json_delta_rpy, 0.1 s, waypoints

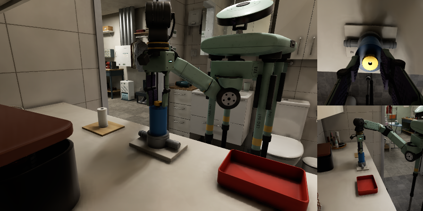R 703 -18 168, 0 0 -100, 18 -98 0, 36. Base. Camera 1092 362 297, -69 -67 -26, -70 72 0

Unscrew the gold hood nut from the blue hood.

{"arm": {"position": {"x": -0.6, "y": 0.5, "z": 0.7}, "rotation": {"roll": 0.0, "pitch": 0.0, "yaw": -28.0}}, "base": {"forward": -0.1, "left": 0.1, "turn_left": 0.0}}
